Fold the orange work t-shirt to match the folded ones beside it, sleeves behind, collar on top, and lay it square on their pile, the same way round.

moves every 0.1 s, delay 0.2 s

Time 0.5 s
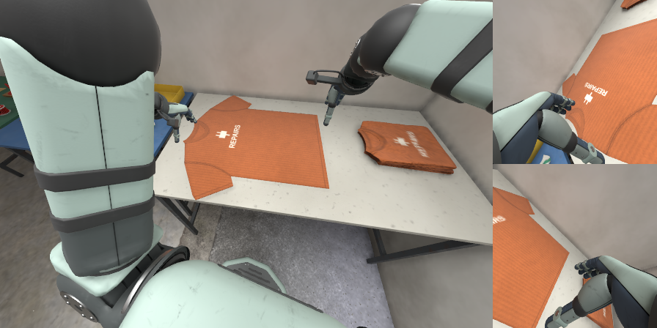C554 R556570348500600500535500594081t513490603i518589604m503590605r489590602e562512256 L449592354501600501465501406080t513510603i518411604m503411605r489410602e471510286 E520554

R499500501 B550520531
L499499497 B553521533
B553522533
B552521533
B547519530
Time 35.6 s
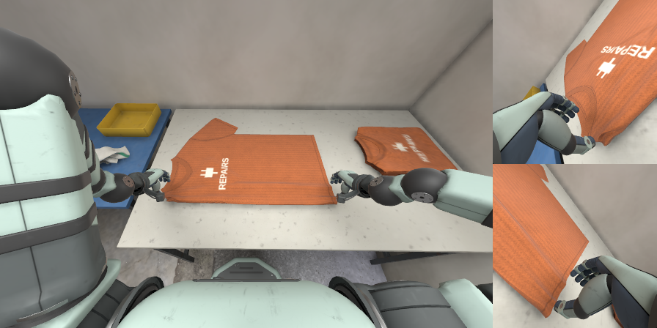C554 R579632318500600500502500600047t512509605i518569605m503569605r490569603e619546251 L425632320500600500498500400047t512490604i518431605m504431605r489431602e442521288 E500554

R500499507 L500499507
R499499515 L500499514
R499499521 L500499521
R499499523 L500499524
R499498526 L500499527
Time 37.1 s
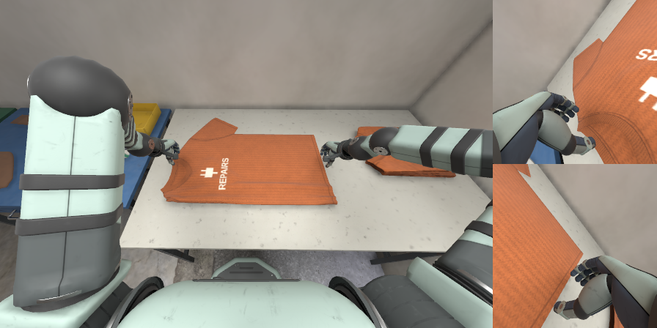C554 R579633353500600500502500600048t512509605i518569605m503569605r490570602e603542278 L426633356500600500498500400047t512491604i518431605m504430605r489430602e449531296 E500554

R499509531 L501509532
R499512527 L501511528
R500514524 L501514525
R500516520 L500516520
R500517515 L500518516
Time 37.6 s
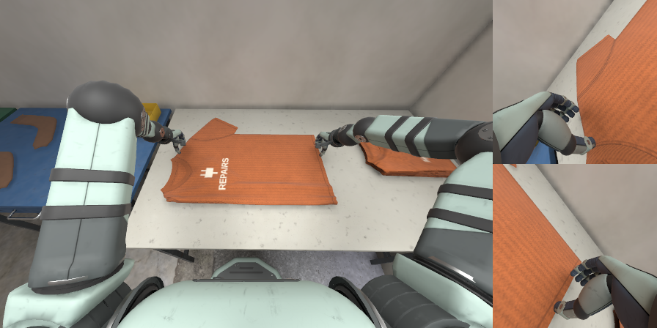C554 R579638370500600500502500600048t512509605i518569605m503569605r490570602e594548290 L427638373500600500498500400047t512491604i518431605m504430605r489430602e446541302 E500554

R499518508500500501500 L500518510
R500516504 L500517504
R500509501 L500510500
R500503499 L500503499
hold
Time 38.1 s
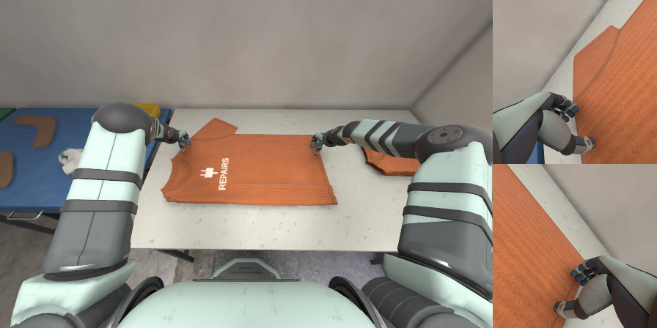C554 R579647378500600500502500600048t512509605i518569605m503569605r490570602e589556296 L427647381500600500498500400047t512491604i518431605m504430605r489430602e443552306 E500554

hold
hold
hold
R499500499 L500501499
R499501499 L500502499
R499502499 L499503499
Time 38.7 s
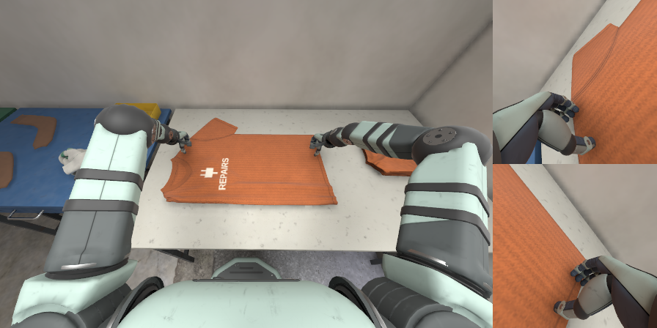C554 R579648378500600500502500600048t512509605i518569605m503569605r490570602e589557297 L427648381500600500498500400047t512491604i518431605m504430605r489430602e443553306 E500554

R500503499 L499504499
R500503499 L500504499
R500502498 L500503499
R500502498m501501500
Ri500501500
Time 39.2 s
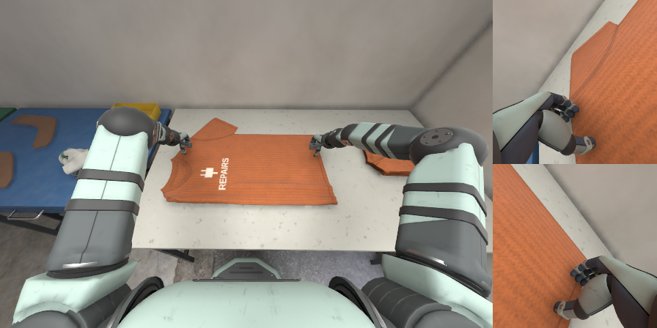C554 R579649378500600500502500600048t512508605i518569605m503569605r490570602e589558297 L427650381500600500498500400047t512491604i518431605m504430605r489430602e443554307 E500554

hold
Rt500501500m500501501 Lt501501500
Ri499501500 Li500500501
Rm500501501
Rt501501500
L501501499t500501500i500499500
hold
Rm500502501
Lt499500500
Rt500501500 Li501499500
Ri501500500m500502500
L500502499
Rt500503500i500499500m500499500r500497500 L500503498t500499500r500503500
R499502497t500509500i500495500m500497500r500494500 L500503497t501492500i500504500m500502500r500505500
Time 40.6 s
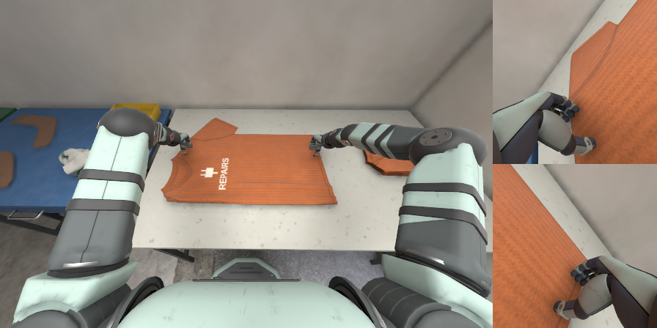C554 R579649378500600500502500600049t513509604i517570605m504570605r490570602e589558298 L427650382500600500499500400048t512491604i518430606m504430605r489430602e443555307 E500554

R499502496t501518497i500490499m500494499 L500503496t501482497i500510499m500505499
R500502496t502528494i500484498m500491499r500496500 L500503496t502471493i499517497m500509498r500503500
R500502496t503529491i500483497m500489498r500495500 L500503496t503469490i499519496m500511498r500504500
R500501496t501516495r500493500 L499502496t502481494m500510499r500507500
R500501495t500502500i500494499m500494500r500492500 L499501495t500497500i500505500r500509500
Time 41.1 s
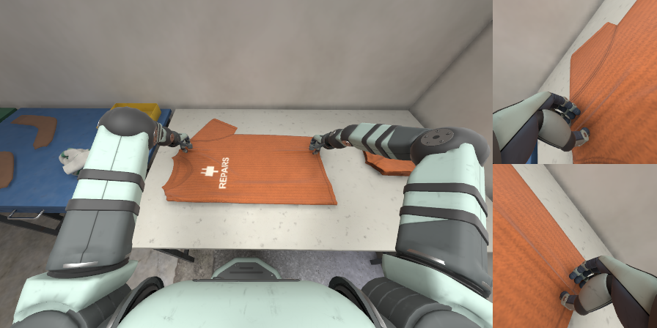C554 R579649378500600500502500600019t514529601i518559604m504562604r490564603e589558297 L427651381500600501498501400019t514471601i517441604m504437604r489435602e443555307 E500554

R500500495t499494504i500499501r500493500 Lt499505503i500502501m500503501r500508500
R500500495t499493503m500499501r500496500 L500501496t499505503i500501501m500501501
R500501496t499490503i500503501m500502501r500501500 L500501495t499509503i500498501m500499501r500499500
R500501496t499489503i500504501m500503501r500504500 L499502495t499512503i501496501m500498501r500497500
R499501496t499489503i500505501m500503501 L499502496t499512503i501495501m500498501r500496500
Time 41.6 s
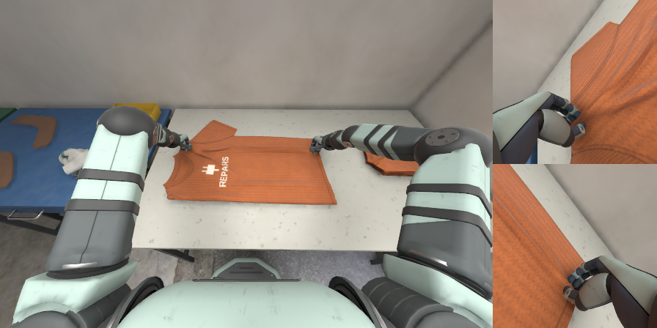C554 R579649376500600500502500600010t514532602i518554604m504555604r490554603e590557296 L427651379500600501498501400009t514467601i517447604m504444604r489445603e443554307 E500554

R499501496i500502501m500501501r500501500 L499502496i501498501m500500501r500499500
R500502496t499494501 L500502496t500506502i500498501
R500502496t499499500i500498500m500498500r500497500 L500503496t500500501i500501501m500502501r501503500
R500502496t500505500m500499500r500495500 L500503495t500494499i500502500m500501500r500506500
R500502496t501515496i500492498m500497499 L500503495t501483495i500508498m500504499
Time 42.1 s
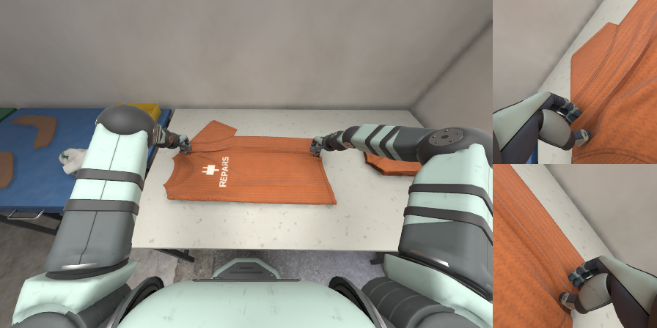C554 R579649375500600500502500600023t513522604i518558605m504558605r490558603e591557296 L427650378500600501498501400023t513478604i518443605m504442605r489442603e444553307 E500554

R500502495t502525491i499487496m500494498 L499503495t503473490i499515495m500508497r500505500e502503501
Rt503528487i499483494m500492497r500498500 L499503496t504473487i499516494m500509497e503504501
R500501496m500493498r500498500 L499502496t503480490i499513495
R500501496t503517491i500487495r500497500 L499502495i500514495m500506498r500502499
R500501496t503517491i500486495m500495499 L499502495t503480490m500506498r500502499
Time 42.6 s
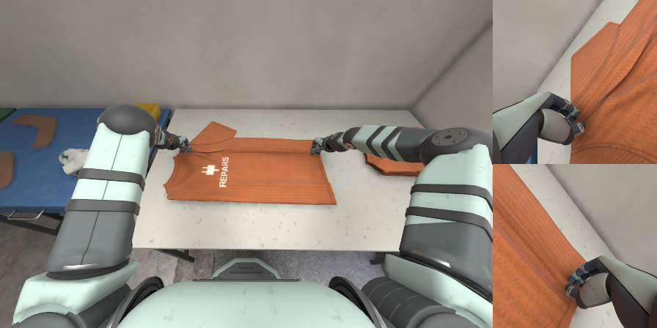C554 R579649374500600500502500600000t513538600i517551604m504551603r490552603e591556295 L427651377500600501498501400002t513464601i517449604m504448604r489448603e445553307 E500554

R500501496t503518491i500485495r500498500 L499502495t503480489i500515494m500507498r500503500
R500501496m500494498r500498500 L500502496t503479489i499516494r500503500
R499501495t502519490i499484494m500494498r500498500 L500502496m500507498
R499501495i498483493m500493497r500497500 L500502495
Rt502520489 Lt503478488i499517493m501507497r500502500
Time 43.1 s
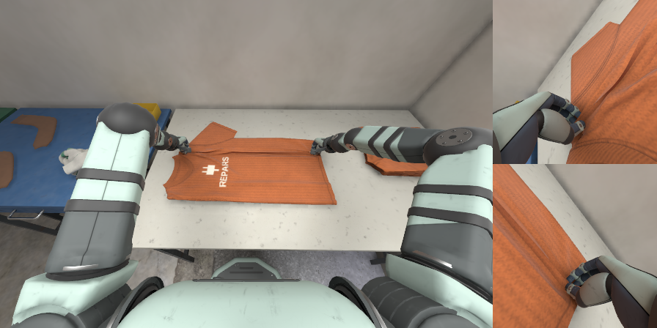C554 R579649373500600500502500600000t514539601i519551605m503550604r490549603e592556295 L427650376500600501498501400002t514463602i518448604m503449604r489451603e445552306 E500554

Lm501508497
Rm501493497 Li499518493
Lr500502499
Ri498482493
R500500498 L500501498t502477487r500502499
R501495498r500499500 L499496497
R501489497t503520489m500492497 L499489497r501502500
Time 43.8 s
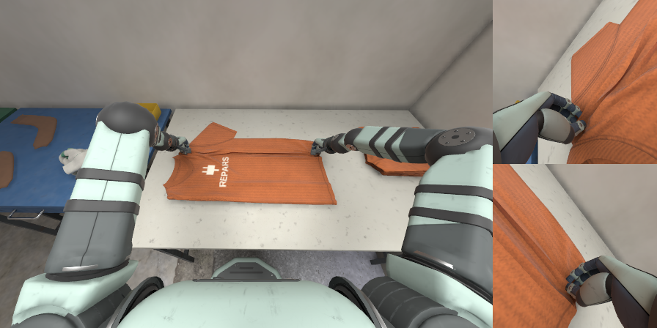C554 R579649372500600500502500600000t514540601i520551605m504550604r490547603e593555294 L427650375500600501498501400001t515464602i520449605m504450605r489452603e445551306 E500554

R501483496 L498483497t502476487
R501480494e505490493 L498480495m500508496
R501479491i496483493r500499500e506489491 L498478492r500502499
R500478489t503520488m500491496e506488490 L498478489i496518493
R500478486 L499479486r500502499
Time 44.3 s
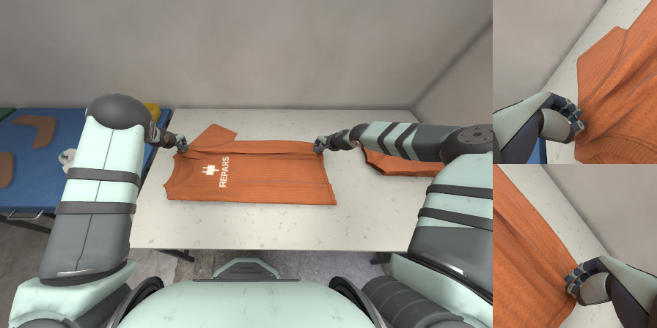C554 R579643370499600500502500600000t514540601i521550605m503550605r490546603e594552291 L427644373500600500498500400001t515464602i520449605m504450605r490453603e446547304 E500554

R500478484500500499500i497482492 L499478484
R500479482t503521488 L498478482i501519492m500508497r500502500
R499479481r500499499 L498478481
R500478480i492488494m501491496 L499478480
R500478480 L499478479t504475486
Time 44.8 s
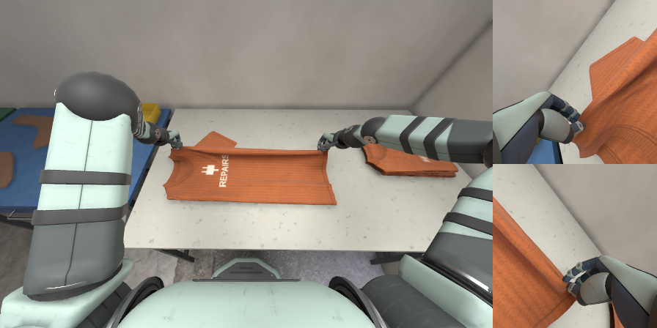C554 R579632363500600500502500600000t513542600i525545604m503550605r490545603e598544284 L426632366500600500498500400001t513464602i515449605m504451604r489454603e448536299 E500554

R500478480i493487494m501490496r500499500 L499479479m500508496
R499479479i497485493 L498479479
R499479479i498484493 L498479479
R500480479 L499480479
R500481480t505519489m502489495 L499481479
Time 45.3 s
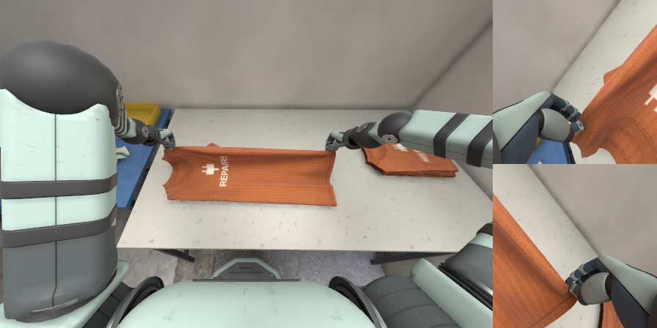C554 R579621353500600500502500600000t510543600i520547605m502551606r490544602e603537274 L426621356500600500498500400001t513464602i516449605m504451605r489454603e450525291 E500554

R499481481t505519489m502489495e508495482 L499482479
R499482482r500498500 L499483481
R499483482 L499484482e506490487
R500485483 L498485483
R500486485m500488494 L499486485
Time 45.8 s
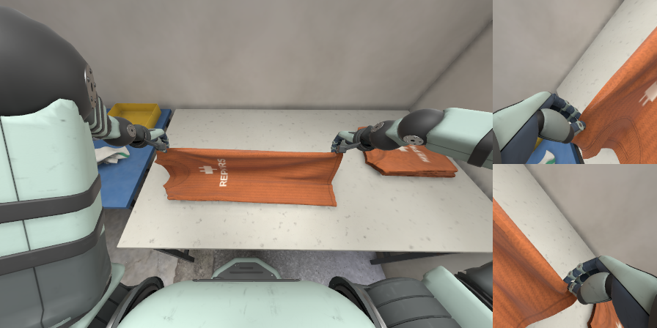C554 R579612343500600500502500600000t512543600i522545605m503551606r490544603e607534263 L426612346500600500498500400001t513464602i516449605m504451605r489454603e453517283 E500554

R499488487 L499488487
R499490489t505519488 L499491489
L498495493
L499498497
R500499499
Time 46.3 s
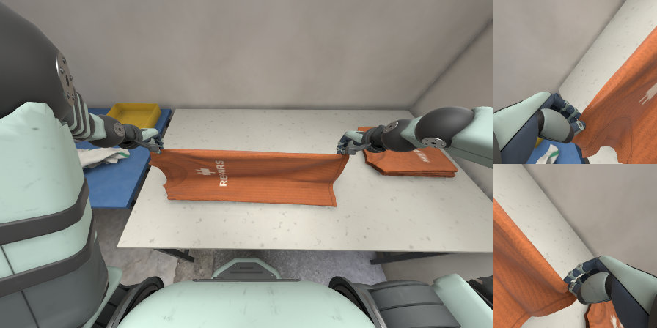C554 R579606337500600500502500600000t511543600i522545605m502550606r490543603e609532256 L426606340500600500498500400001t513464602i516449605m504451605r489454603e455512276 E500554

hold
hold
hold
R499499499
L498499499
hold
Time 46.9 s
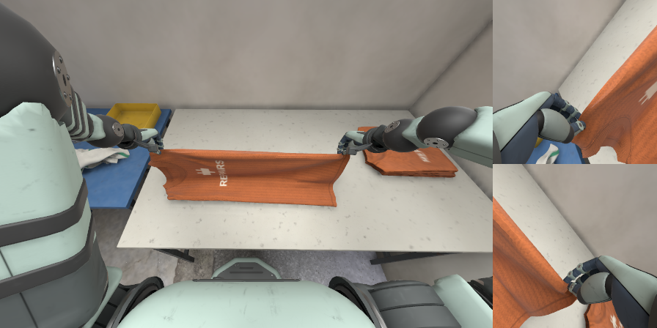C554 R579606337500600500502500600000t511543600i522545605m502550606r490543603e609532255 L426606340500600500498500400001t513464602i516449605m504451605r489454603e455512276 E500554

L498499499
hold
hold
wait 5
Re495493501
Re486482500
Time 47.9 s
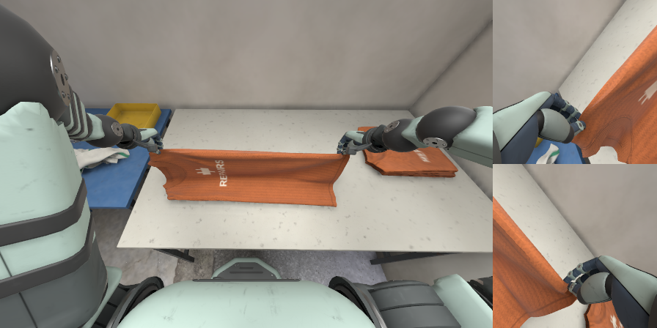C554 R579606337500600500502500600000t511543600i522545605m502550606r490543603e609532256 L425606340500600500498500400001t513464602i516449605m504451605r489454603e455512276 E500554

Re478474501
Re474473502
Re472474503
Re471476505
Re469478507
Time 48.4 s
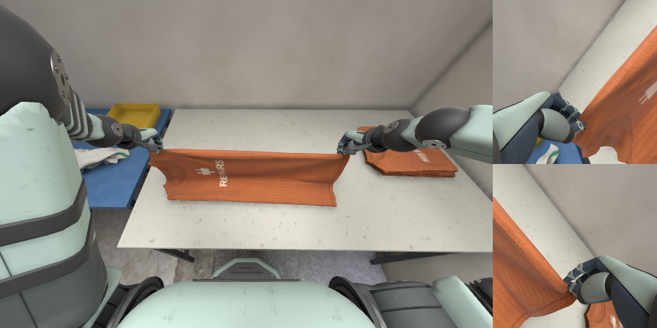C554 R579606337500600500502500600000t511543600i522545605m502550606r490543603e602523256 L425606340500600500498500400001t513464602i516449605m504451605r489454603e455512276 E500554

Re467480508
R499497496e474486503 L499497496
R499493492e487491495 L499493491
R500489487e476485493 L499488487
R500486484e452478497 L500485484
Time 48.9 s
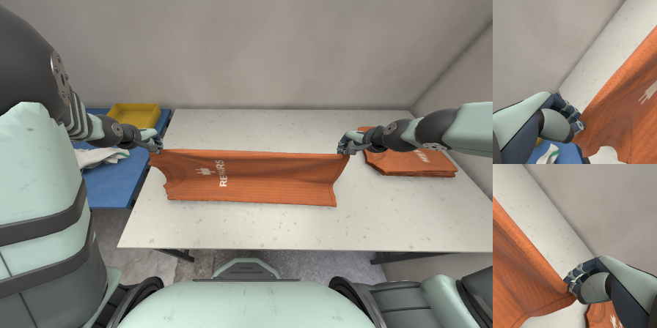C554 R579606336500600500502500600000t511543600i522545605m502550606r490543603e587512257 L425606339500600500498500400001t513464602i516449605m504451605r489454603e455511275 E500554

R499484482e436478501 L499484482
R498483481e438485502 L497485480500500499500
R499482480e444491501 L498484480
R500483478e452496500 L499484479
R501485477e459499499 L501484477
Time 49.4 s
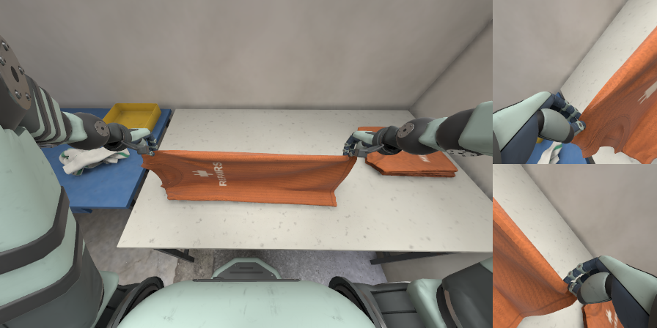C554 R579599329500600500502500600000t511543600i522545605m502550606r490543603e563503255 L425599332500600500498500400001t513464602i516449605m504451605r489454603e457507267 E500554

R500488476e467501499 L500487476
R500491476e473502499 L500490476
R500494477e479502499 L499493478e506497485
R500496480e485502500 L499496480e508499492
R500497482e488501500 L499497482e510501497
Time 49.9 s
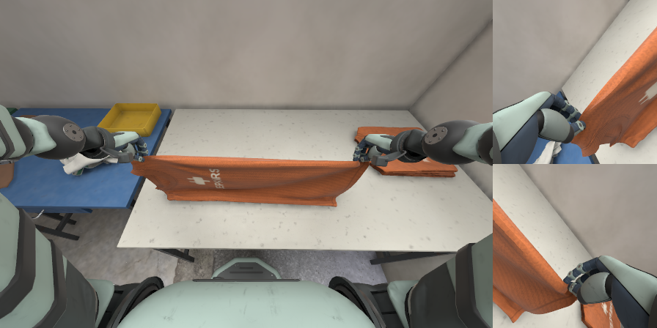C554 R578592318500600501502499600000t511543600i522545605m502550606r490543603e543502254 L425592321500600500498500400001t513464602i516449605m504451605r489454603e460503256 E500554

R501498488e492501500 L500497488e508502499
R501499494 L500498494e504501500
Le501501501
R500500499
hold
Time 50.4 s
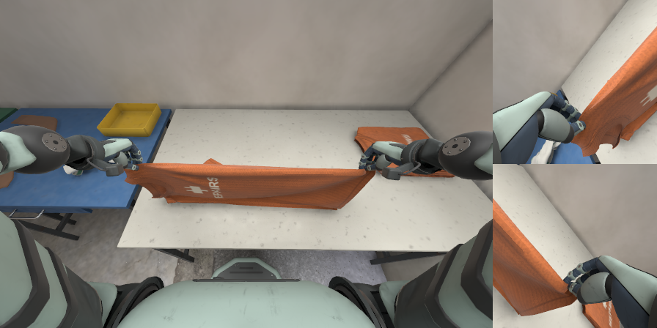C554 R578590311500600500502500600000t511543600i522545605m502550606r490543603e537503254 L425591314500600500498500400001t513464602i516449605m504451605r489454603e464504253 E500554

hold
hold
hold
hold
hold
